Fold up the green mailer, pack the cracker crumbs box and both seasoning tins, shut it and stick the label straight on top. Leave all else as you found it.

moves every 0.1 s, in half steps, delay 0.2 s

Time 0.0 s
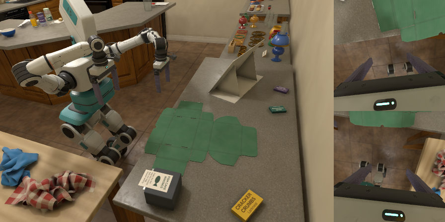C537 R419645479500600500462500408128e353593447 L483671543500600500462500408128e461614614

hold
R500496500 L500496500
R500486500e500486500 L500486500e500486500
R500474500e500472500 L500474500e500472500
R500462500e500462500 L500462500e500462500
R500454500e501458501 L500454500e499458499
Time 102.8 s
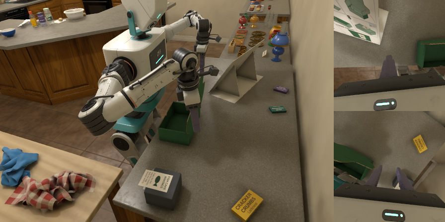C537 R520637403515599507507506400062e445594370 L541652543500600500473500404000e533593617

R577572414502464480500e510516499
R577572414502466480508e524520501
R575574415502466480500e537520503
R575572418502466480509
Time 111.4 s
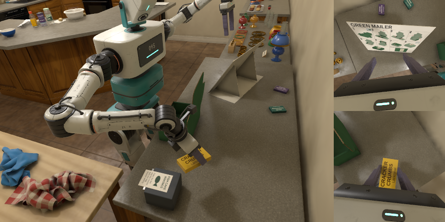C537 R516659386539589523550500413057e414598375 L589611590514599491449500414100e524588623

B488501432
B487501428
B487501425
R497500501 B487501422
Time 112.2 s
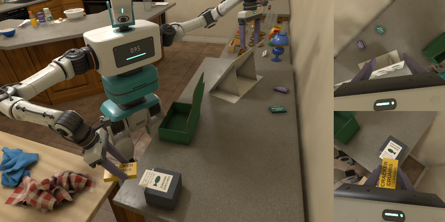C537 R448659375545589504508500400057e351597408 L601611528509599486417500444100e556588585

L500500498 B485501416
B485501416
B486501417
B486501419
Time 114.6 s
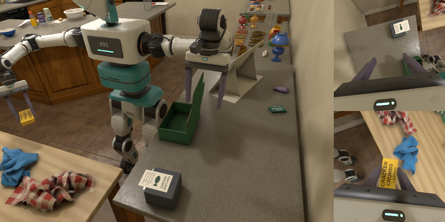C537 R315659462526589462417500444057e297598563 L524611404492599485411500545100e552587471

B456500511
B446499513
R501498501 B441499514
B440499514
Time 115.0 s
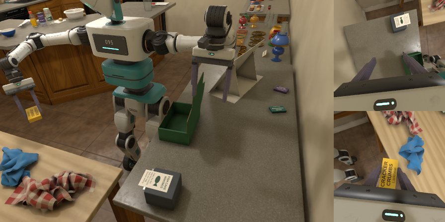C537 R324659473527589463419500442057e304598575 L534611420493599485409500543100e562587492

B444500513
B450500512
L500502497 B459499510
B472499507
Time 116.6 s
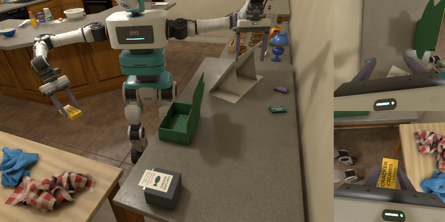C537 R374659466538589475444500417057e319598553 L589611489498599483400500508100e590587563

B504501538
R498498501 L497500499 B503500523
hold
R496500501 L497500497
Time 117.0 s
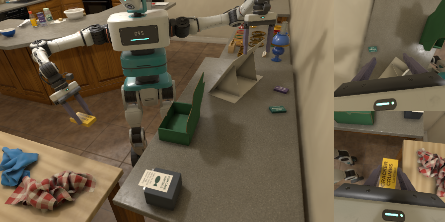C537 R394659452541589481457500409057e326598529 L603611509501599483400500492100e592587582

L499500498
hold
hold
hold
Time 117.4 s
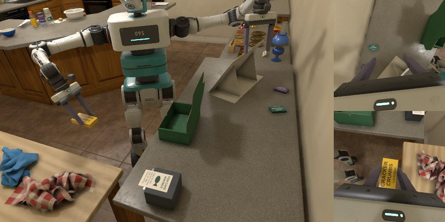C537 R395659451541589481459500409057e327598527 L603611511501599483400500490100e592587583

R509500502 L504508499500500500503
R556506504500498500500 L527546492496502499500
R607512508 L554588486494504500505
R631514511500498500500 L566606484492504500500
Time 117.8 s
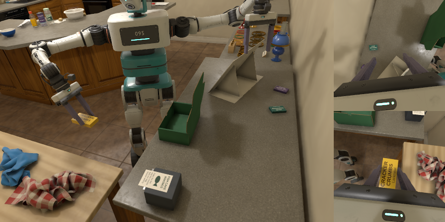C537 R396659452542589481459500409057e327598527 L604612511501599483400500491100e592587583

R631516511500496500500e553508432 L568610484492504500503
R629516512 L568608484491504498500
R631514511500498500500 L568608484491504498500
R631514513500496500500 L566610484491502498500
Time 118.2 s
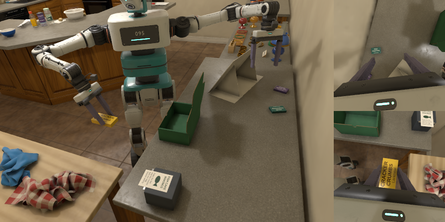C537 R422662454542589483461500408057e336600514 L616633507500598479400499494108e590583591

R629514512e586510439 L566610482489502497505
R629514512498498499500e592510445 L566610482491504497500
R629514512498496499500e602512451 L564604483491504498500
R629516512500496500500e608508457 L550582487493502498500
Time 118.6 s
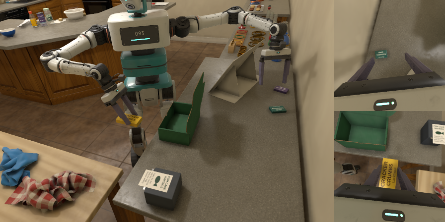C537 R451665456542589484463501407057e354603499 L631657504500596472400499496113e591586586

R629514512 L535554492495502497500
R629512512499496498500 L517526495
R624512511
R597510509
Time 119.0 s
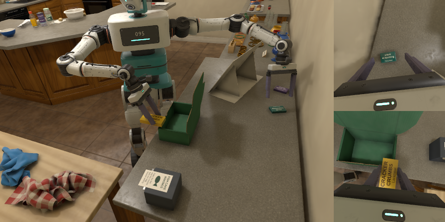C537 R479669459542589484465500406057e379605489 L642675501500595468400499499113e593595577

R562506506
R528502502
hold
R499500498500498500500
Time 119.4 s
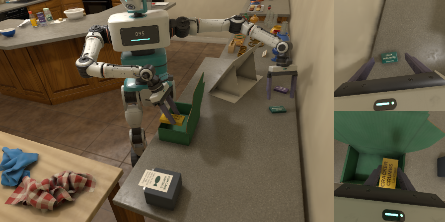C537 R501671461542589485466500406057e399607488 L642676501500595467400500499113e593595577

hold
hold
hold
hold
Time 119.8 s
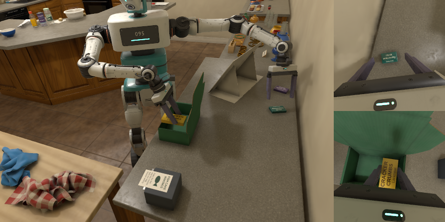C537 R502671461543589485467500406057e400608488 L642676501500595467400500499113e593595577

hold
R498500499
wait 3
R502538499e501512504 L500532500
R502576499 L502564501500500500493
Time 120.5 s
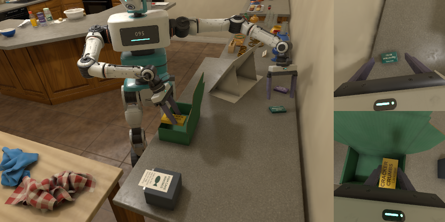C537 R501672461543589485467500406057e400608488 L642676501500595467400500499113e593595577

R500594500 L502578499
R499586498 L500572500500498500483
R498558501 L501550502
R500528500500500500516 L501526502500500500463
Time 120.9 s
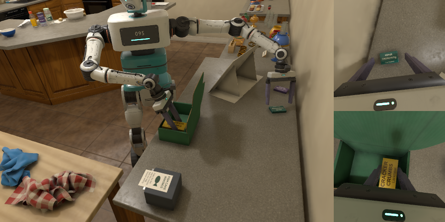C537 R502688461542589486467500406057e402616490 L642689501500595467400500499113e592601572

R501510502 L500510500
R498506501 L499504498
R498506501500500500500
hold
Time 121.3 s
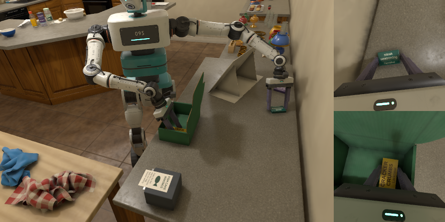C537 R502693461543589485467500406057e402618491 L643694501500594467400500498079e592602571

L500504500500500500495
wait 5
R502500499
hold
hold
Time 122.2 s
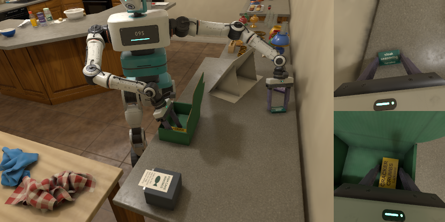C537 R502693461543589485467500406073e402619491 L643694501500594467400500498079e592602571

hold
R497446503e488466489 L500464500
R493394504 L494426500502500499500
R490392503 L463404503506492500500
R483422505501500502500 L426404505511484503500
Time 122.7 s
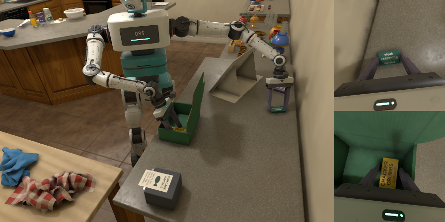C537 R501685461543589485467500406073e399612489 L643689501501595468400500498079e592598574

R445454512502500508500 L412406505514482504500
R401476523506500513500e426474497 L410406506516482504500
R379486528506500515500e407470503 L408408507516482504500
R374490527506500515500 L406410507516482504500
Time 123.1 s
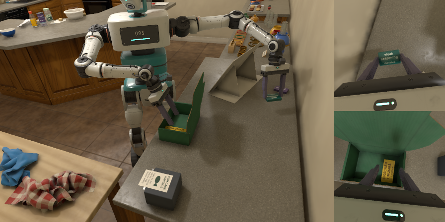C537 R495671462541590485467499406073e394607488 L630671502503597474401500489079e592589583

R375492529507500517500 L403418510514480504500
R377490528507500517500 L395426513512480505500
R377488528507500517500 L388438515510482505500
R375490529506498519500e420474532 L384446516508484506500
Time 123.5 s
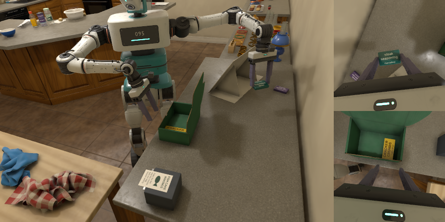C537 R468668468531595489467500406073e374601490 L609652503504599485403501474079e591586587

R375490529508498519500e422474538 L380452517506484507500
R375490529507500517500e425478543 L378456518506484505500
R375490529507500517500 L377460520506484505500e509532453
R381490527507500517500 L382462518506484507500e506532438
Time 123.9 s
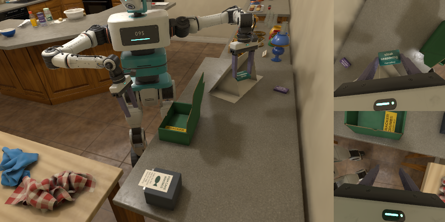C537 R438665475517598494467500406073e351595500 L581638508504600492408500460079e592588584

R402490523506500515500 L402468515506488505500e503526434
R424496518505500511500 L424476512506490505500
R435496513503500510500 L434480509504492505500
R439494514503500510500 L429482507504492505500
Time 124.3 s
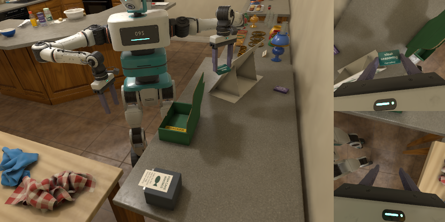C537 R417663480508600497467500406073e341593508 L560631511503600495413500451079e593592575

R443494513503500510500 L405486503505486503500
R453496510502500508500 L386498496504480501500
R473498506e490500509 L389528479498472494500e472462406
Re497502505 L401562463493464490500e465454412
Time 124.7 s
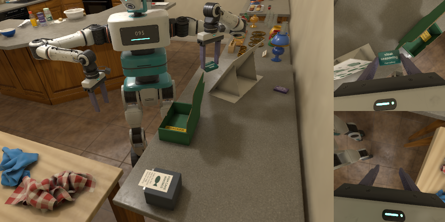C537 R403662484501600499467500406073e334592516 L543627513501600498417500444079e591595559

L419584451488462487500e456476409
L431596443486464488500e445498408
L439600441486466488500e437514408
L442600440487466485500e426532405
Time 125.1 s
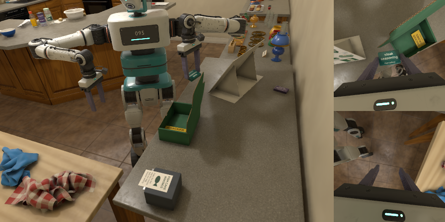C537 R400662484500600500467500405073e332592518 L522638506511599495433504426079e582588537

L440602441488466487500e416542414
L444598444488470487500
L456574457489478491500
L471548473493486496500
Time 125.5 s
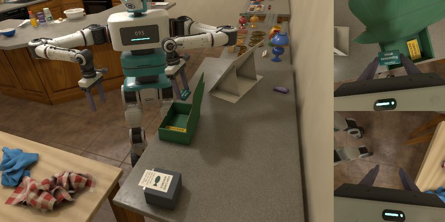C537 R400662484500600500467500405073e332593518 L508663491526596491458503409079e561596513

L486524488496492499500
hold
hold
L500508500
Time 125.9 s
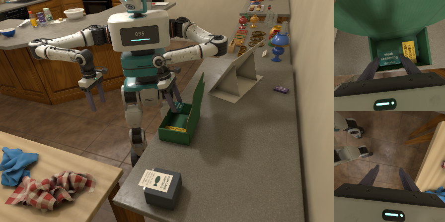C537 R400661484500600500467500405073e332593518 L503671486531594489467500406079e555600509

L499540498
L499574498
L500590500
L498588501e490538503
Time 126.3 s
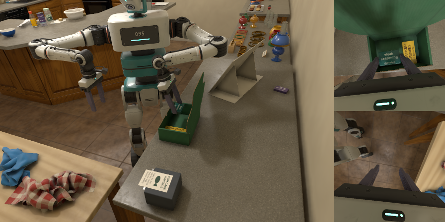C537 R400662484500600500467500405073e332593518 L503675486531595489467500405079e555602509

L498560501
L500530500500500500516
L500510500
hold
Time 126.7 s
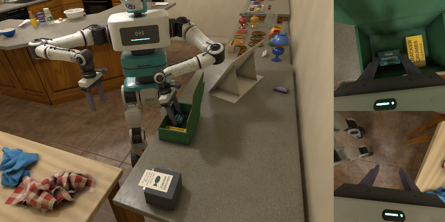C537 R400662484500600500467500406073e332592518 L503692486531594489467500406079e553610509

hold
hold
L500500500
hold
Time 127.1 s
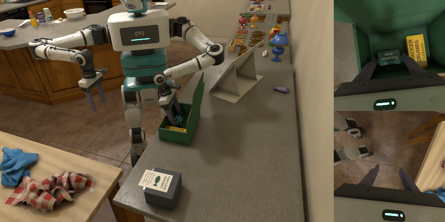C537 R400662484500600500467500405073e332592518 L503694486531594489467500406095e552611509

hold
L496444501
L490392503
R500500500 L490392503
L500416506500502500500e508456498
L535422519503512503500e549450525
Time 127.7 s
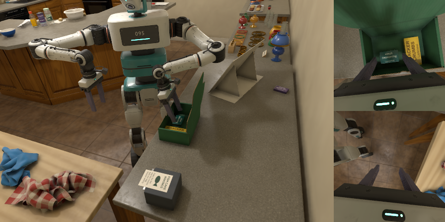C537 R400662484500600500467500405073e332592518 L501682486531595489467500406095e553606509

L569416536508524506500
L576412552510530512500
L566410562510530518503
L561408565508530521500
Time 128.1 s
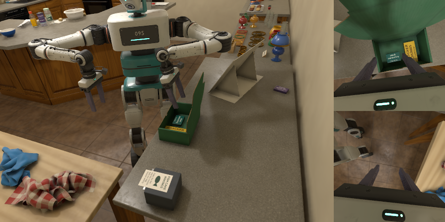C537 R400662484500600500467500405073e333592518 L508663490527596489458501409095e563596515

L565406564508528519500
L573408555504526513500
L582412544499524511500
L595422532493520504500
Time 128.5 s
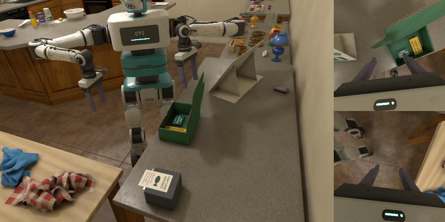C537 R400662484500600500467500405073e332592518 L525640506508599489437497422098e587587548

L606434519489514497500
L616450503485504492503
L625464494481494487500
L629484491482484482500
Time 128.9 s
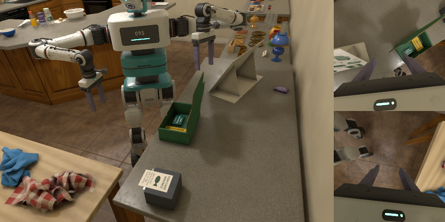C537 R400662484500600500467500405073e332592518 L543626511504598482428491431098e592588569

L631500490484476482504e494518571
L630516497487468483500e489518568
Re499502498 L629528505489462484500e487516560
L624538517494456485500e484512551
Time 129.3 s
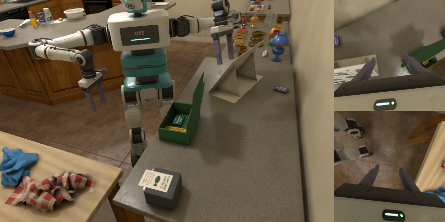C537 R400662484500600500467500406073e332592518 L570622510516594471434488426102e592592588

L619546529497452489500
L613552543500448494500
L606558554503448497503
L601560560503448497500
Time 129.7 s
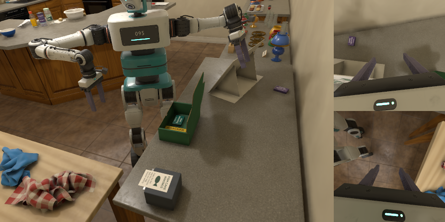C537 R400662484500600500467500405073e333592518 L600631515535591476464489408102e588595602

L599560564504450499500e491500519
Re499504498 L595562566504452499500e494504514
L594564564502452499500e496502507
L594564564499454498500e498498501
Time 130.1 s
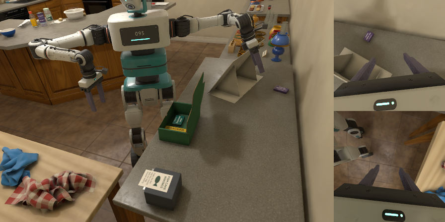C537 R400662484500600500467500405073e333592518 L619642526541591491496492400105e586594606

L596566561499456498500e501502496
L598566554499456496500
L600566547499454496503
L595562538503454497500
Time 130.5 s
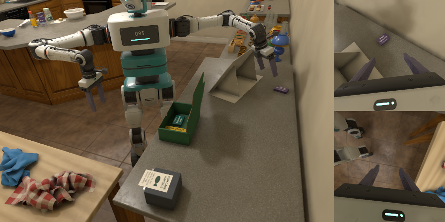C537 R400662484500600500467500405073e332593518 L642658542541591508535492407105e587595605

L587556532508456500500
L574548524509460502500
L558536518511466503500
L536520510509476502500
